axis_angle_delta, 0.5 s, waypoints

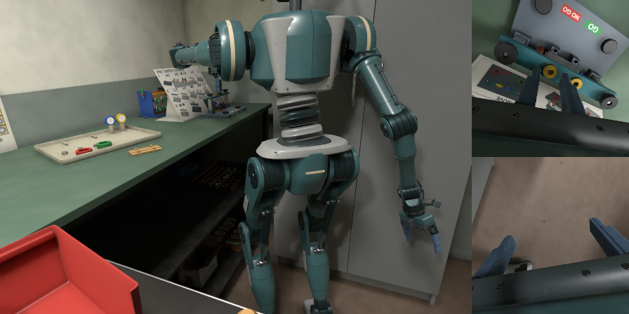R -155 -444 494, -27 -21 -94, -96 -5 29, 110. L 575 184 1030, 0 -1 -100, -94 33 0, 29. Base. Camera -870 368 1181, 93 -16 -34, -19 -98 -5

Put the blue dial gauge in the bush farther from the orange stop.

right position: 0.0 0.0 0.0
left position: -9.5 12.8 1.9; rotation: 0.02 0.00 1.00 16.7; gripper: 2.4
base: 0.0 0.0 0.0
